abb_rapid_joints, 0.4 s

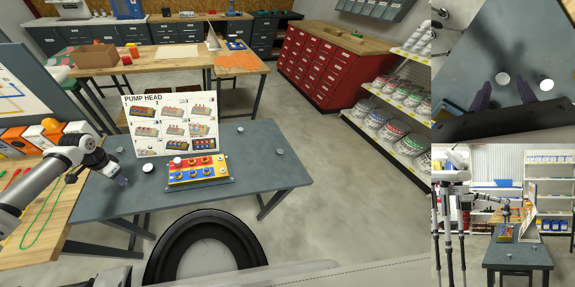R joints -100 99 99 107 84 78 26, 569 358 59, 0 0 -100, 51 86 0, 50. Torso joints 670. Base. Head -7 50. Camera 247 -9 607, 64 -8 -76, -12 -99 0
MoveAbsJ [-99.9,98.9,99.4,106.6,83.8,78.3,25.5], vmax, fine, tool0;
g_MoveTo 50.4;
Set_torso [669.6];
Set_base [0.0,0.0,0.0];
Set_head [-7.1,49.6];

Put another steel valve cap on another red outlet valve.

MoveAbsJ [-99.2,97.9,100.8,106.5,85.3,77.2,25.0], vmax, fine, tool0;
Set_base [0.0,-0.1,0.0];
